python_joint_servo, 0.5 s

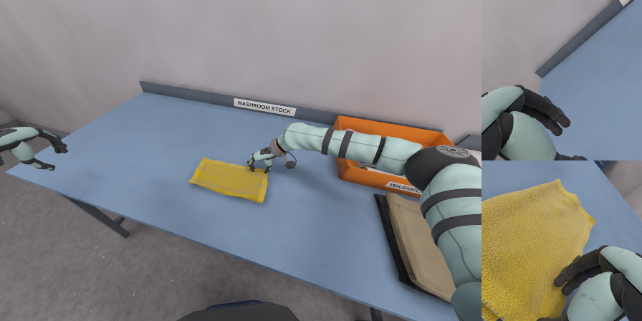R joints 83 56 -78 86 117 -51 -15, 579 -128 823, -1 -3 -100, 38 92 -3, 37, tips 13 14 104, 18 64 105, 4 64 105. L joints 83 115 -70 122 92 -49 54, 500 402 1013, 18 0 -98, -98 1 -18, 36, tips 13 -15 105, 17 -63 105, 3 -63 105. Torso joints 179. Base. Head -6 34. Camera 190 -8 1296, 68 -8 -73, -10 -100 2
right.servo_j([1.451, 0.985, -1.366, 1.501, 2.048, -0.895, -0.269])
right.gripper.move(0.037)
right.move_thumb(0.013, 0.014, 0.104)
right.move_index(0.018, 0.064, 0.105)
right.move_middle(0.004, 0.064, 0.105)
left.servo_j([1.449, 2.003, -1.219, 2.122, 1.600, -0.858, 0.942])
left.gripper.move(0.036)
left.move_thumb(0.013, -0.015, 0.105)
left.move_index(0.017, -0.063, 0.105)
left.move_middle(0.003, -0.063, 0.105)
torso.move(0.179)
base.move(0.000, 0.000, 0.000)
head.move(-0.098, 0.601)

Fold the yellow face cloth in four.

right.servo_j([1.437, 0.977, -1.367, 1.494, 2.034, -0.883, -0.275])
left.move_index(0.017, -0.064, 0.105)
